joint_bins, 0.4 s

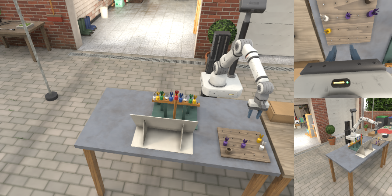R joints -10 33 78 -1 66 14, 668 109 201, 4 -1 -100, -5 -100 1, 42. Torso joints 422. Base. Camera 1704 -461 1126, -78 -10 -62, -12 99 -1

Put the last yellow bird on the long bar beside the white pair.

112 168 83 131 139 142 98 128 128 128 128
